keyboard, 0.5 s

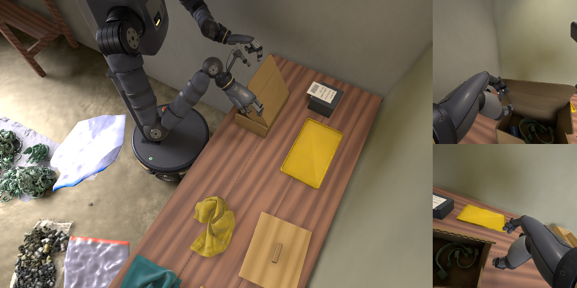R 110 903 628, 31 95 4, 69 -19 -70, 70, tips 15 4 124, 23 89 126, 6 89 125, -10 41 66, -22 39 59. L 128 872 835, 46 67 -58, -87 47 -15, 28, tips 15 -25 125, 23 -69 125, 6 -68 126, -10 -40 66, -22 -39 60. Base. Camera 1915, -2 89 46, 100 3 0

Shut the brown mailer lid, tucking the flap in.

R> d25 f8 s13 k1 q18 j10 x1 L> a18 r23 s26 i7 e8 l6 x1
